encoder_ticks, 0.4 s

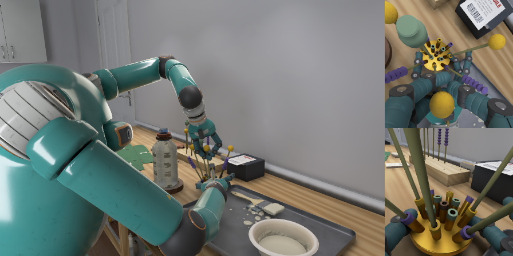R joints 58 17 -64 75 112 -10 14, 478 216 34, 26 94 -21, 96 -23 14, 85, tips 0 -50 148, 12 76 146, -12 29 147. L joints 112 55 -95 123 -105 88 75, 451 159 161, 34 30 -89, 91 -34 23, 0, tips 0 6 143, 12 -6 147, -12 -5 146. Torso joints 456. Base. Camera 211 -711 447, 20 96 -21, 98 -21 -3
2710,2240,1325,2905,3318,1932,2208,85,0,-50,148,12,76,146,-12,29,147,3326,2672,969,3442,857,3050,2900,0,0,6,143,12,-6,147,-12,-5,146,456,0,0,2048

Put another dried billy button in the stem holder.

2716,2243,1318,2907,3316,1937,2216,70,0,-46,149,12,76,146,-12,16,143,3321,2664,983,3417,885,3082,3179,0,0,-12,133,12,9,139,-12,9,139,455,0,0,2048
